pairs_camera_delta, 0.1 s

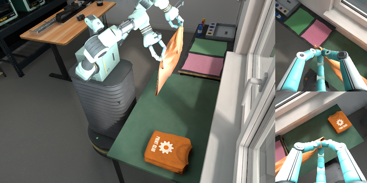R 124 -182 1121, 47 85 25, -88 44 16, 2, tips 0 -10 144, 7 3 144, -8 4 144. L 289 -452 1388, 64 47 61, 58 23 -78, 0, tips 0 9 144, 6 -5 144, -4 -5 143. Base. Camera 1094, -9 -73 -68

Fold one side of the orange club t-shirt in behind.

R: position x=+17 y=+11 z=-11 rotation rx=-0.8 ry=+1.8 rz=-1.8 grip=+6 thumb thumb_x=+0 thumb_y=+16 thumb_z=-10 index index_x=-21 index_y=-11 index_z=-16 middle middle_x=+21 middle_y=-12 middle_z=-16 | L: position x=+17 y=+11 z=-10 rotation rx=-0.8 ry=+1.8 rz=-1.8 grip=+10 thumb thumb_x=+0 thumb_y=-16 thumb_z=-10 index index_x=-20 index_y=+13 index_z=-16 middle middle_x=+18 middle_y=+13 middle_z=-15 | base forward=+0 left=+0 turn_left=+0.0
